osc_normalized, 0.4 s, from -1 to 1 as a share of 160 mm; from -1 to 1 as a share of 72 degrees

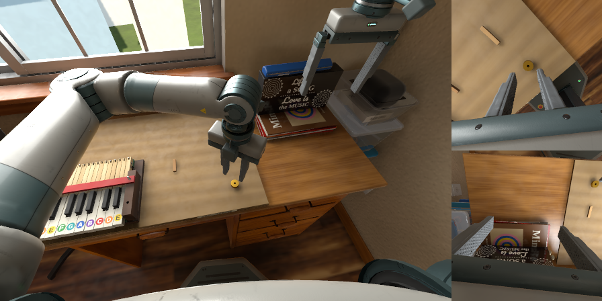R 527 -311 281, 0 0 -100, 0 100 0, 128. L 408 -56 92, 0 1 -100, -53 -85 -1, 40. Base. Camera 130 -9 568, 61 -5 -79, -8 -100 0

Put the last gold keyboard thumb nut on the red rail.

[0.000, 0.003, 0.001, 0.000, 0.000, 0.000, -1.00, 0.001, -0.015, -0.185, 0.000, 0.000, 0.000, 0.37, 0.000, 0.000, 0.000]
